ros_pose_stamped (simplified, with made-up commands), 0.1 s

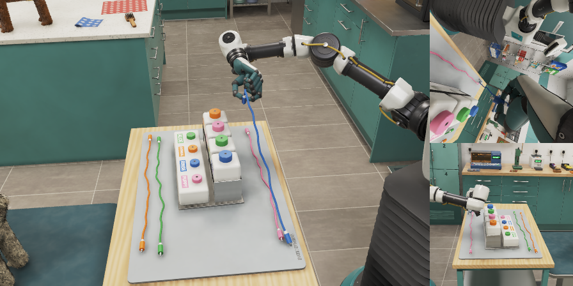R 521 -436 1101, 66 59 -46, -69 71 -8, 2, tips 18 34 107, 18 56 109, 7 45 63, -10 43 56, -22 41 51. Base. Camera 1102 579 1741, -35 -75 -57, -90 44 -3
pose: {position: {x: 0.5214, y: -0.4363, z: 1.1009}, orientation: {x: -0.341, y: 0.782, z: 0.163, w: 0.495}}
gripper: {position: 0.0016}
thumb: {thumb_x: 0.0179, thumb_y: 0.0338, thumb_z: 0.1065}
index: {index_x: 0.0185, index_y: 0.0560, index_z: 0.1087}
middle: {middle_x: 0.0065, middle_y: 0.0447, middle_z: 0.0628}
ring: {ring_x: -0.0103, ring_y: 0.0428, ring_z: 0.0557}
little: {little_x: -0.0218, little_y: 0.0413, little_z: 0.0510}
base: {forward: 0.0000, left: 0.0000, turn_left: 0.000}

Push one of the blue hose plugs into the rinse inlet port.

pose: {position: {x: 0.5213, y: -0.4361, z: 1.1011}, orientation: {x: -0.341, y: 0.782, z: 0.163, w: 0.496}}
gripper: {position: 0.0000}
thumb: {thumb_x: 0.0216, thumb_y: 0.0582, thumb_z: 0.0913}
index: {index_x: 0.0259, index_y: 0.0282, index_z: 0.0848}
middle: {middle_x: 0.0066, middle_y: 0.0448, middle_z: 0.0628}
ring: {ring_x: -0.0106, ring_y: 0.0423, ring_z: 0.0562}
little: {little_x: -0.0210, little_y: 0.0404, little_z: 0.0517}
base: {forward: -0.0132, left: -0.0159, turn_left: 0.028}
